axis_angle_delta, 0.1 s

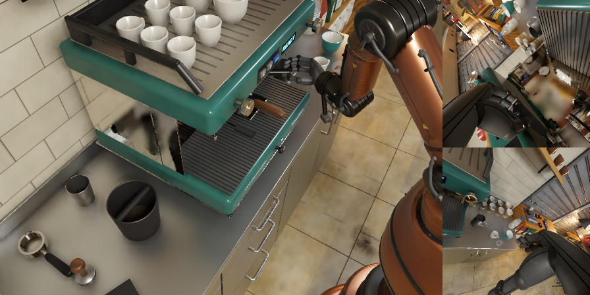R 474 35 560, 0 0 -100, 100 0 0, 81, tips 13 -10 103, 18 89 104, 3 90 105, -11 90 102. L 507 350 368, 51 84 -17, -85 52 0, 16, tips 13 -25 103, 17 -55 105, 3 -52 105, -10 -50 102. Camera -256 685 1020, 63 -12 -77, -21 -98 -2

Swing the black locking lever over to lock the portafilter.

right position: 0.1 0.0 0.0
left position: 1.5 -0.5 -0.1; rotation: -0.01 0.01 1.00 0.5; gripper: 0.1; thumb: 0.3 -1.8 -0.6; index: 0.0 1.3 -0.4; middle: 0.0 0.4 -0.1; ring: 0.0 -0.1 0.0
